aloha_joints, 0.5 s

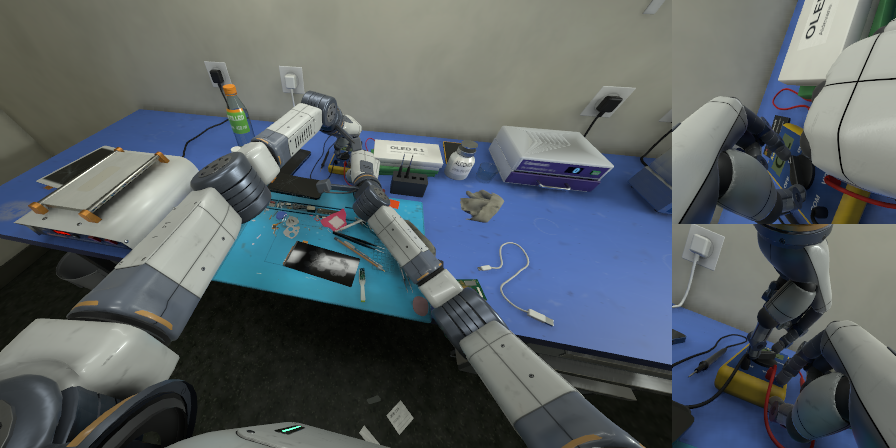R joints 46 -1 -47 68 -23 -38 71, 654 82 27, 62 33 -71, 76 -4 65, 4, tips 15 36 123, 16 65 125, 7 44 67, -10 42 59, -22 40 54. L joints 84 8 -67 29 64 -46 -22, 716 109 49, 30 19 -93, -80 58 -14, 15, tips 14 -24 125, 15 -65 125, 6 -44 68, -9 -40 60, -21 -40 54. Torso joints 390. Camera 115 15 418, 64 13 -76, 19 -98 0
[1.459, 0.146, -1.172, 0.499, 1.125, -0.806, -0.380, 0.16, 0.014, -0.024, 0.125, 0.015, -0.065, 0.125, 0.006, -0.044, 0.068, -0.009, -0.040, 0.060, -0.021, -0.040, 0.054, 0.811, -0.023, -0.817, 1.185, -0.401, -0.656, 1.233, 0.04, 0.015, 0.036, 0.123, 0.016, 0.065, 0.125, 0.007, 0.044, 0.067, -0.010, 0.042, 0.059, -0.022, 0.040, 0.054, 0.390]

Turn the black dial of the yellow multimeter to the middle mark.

[1.525, -0.006, -1.134, 0.187, 1.087, -0.817, -0.030, 0.00, 0.016, -0.036, 0.122, 0.016, -0.057, 0.123, 0.006, -0.044, 0.064, -0.010, -0.041, 0.057, -0.021, -0.040, 0.051, 0.811, -0.024, -0.818, 1.177, -0.394, -0.658, 1.231, 0.00, 0.016, 0.036, 0.122, 0.016, 0.059, 0.124, 0.006, 0.044, 0.066, -0.010, 0.042, 0.059, -0.021, 0.040, 0.054, 0.389]
